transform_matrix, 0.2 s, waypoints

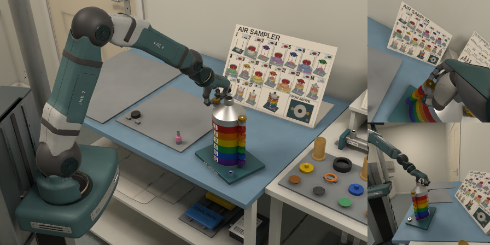R 374 475 201, -10 11 -99, 73 68 0, 8, tips 13 31 106, 19 63 107, 6 45 62. Base. Camera 658 -908 1085, -23 80 -56, 97 24 -6
matrix: -0.675 0.731 -0.101 0.374 0.723 0.683 0.108 0.475 0.148 0.000 -0.989 0.201; gripper: 0.008; thumb: 0.013 0.031 0.106; index: 0.019 0.063 0.107; middle: 0.006 0.045 0.062
base: 0.000 0.000 0.000

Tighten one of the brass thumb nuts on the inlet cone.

matrix: -0.606 0.784 -0.131 0.374 0.767 0.620 0.162 0.475 0.208 -0.002 -0.978 0.201; gripper: 0.009; thumb: 0.013 0.028 0.106; index: 0.019 0.065 0.108; middle: 0.006 0.044 0.063
